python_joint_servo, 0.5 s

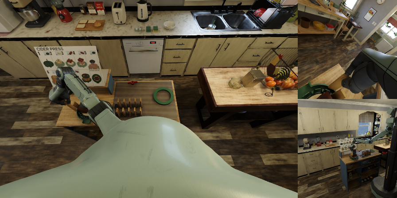R joints -48 46 55 37 -86 -65, 448 600 1047, -3 4 -100, -42 90 5, 0, tips 19 43 148, 22 67 150, 8 54 76, -13 52 68. Torso joints 780. Base. Camera 97 3 1743, 50 1 -87, 3 -100 0
arm.servo_j([-0.831, 0.802, 0.967, 0.642, -1.493, -1.134])
arm.gripper.move(0.000)
arm.move_thumb(0.019, 0.043, 0.148)
arm.move_index(0.022, 0.067, 0.150)
arm.move_middle(0.008, 0.054, 0.076)
arm.move_ring(-0.013, 0.052, 0.068)
torso.move(0.780)
base.move(0.000, 0.000, 0.000)

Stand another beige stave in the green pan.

arm.servo_j([-0.827, 0.785, 0.864, 0.653, -1.387, -1.212])
arm.move_thumb(0.020, 0.053, 0.145)
arm.move_index(0.024, 0.056, 0.147)
